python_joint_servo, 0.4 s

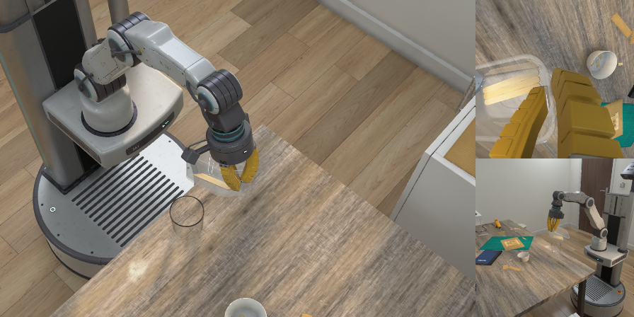R joints 5 27 55 83 -86, 565 -40 249, 26 -2 -97, 96 -14 26, 5. Torso joints 284. Camera 963 -541 1352, -34 41 -85, 74 67 4
arm.servo_j([0.080, 0.479, 0.954, 1.445, -1.507])
arm.gripper.move(0.005)
torso.move(0.284)

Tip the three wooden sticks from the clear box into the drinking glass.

arm.servo_j([0.256, 0.396, 1.014, 1.423, -1.728])
arm.gripper.move(0.000)
